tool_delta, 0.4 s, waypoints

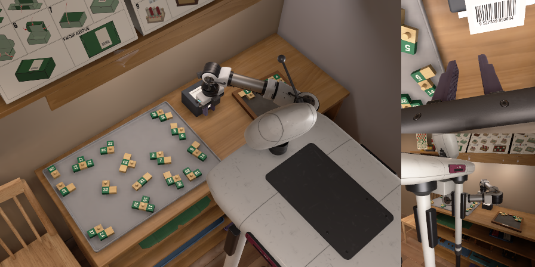R 73 1481 1152, 0 100 0, 75 0 66, 30. Base. Camera 1593, 2 82 57, 100 -3 0

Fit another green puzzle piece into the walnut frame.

R502354518501500495500 B500500500
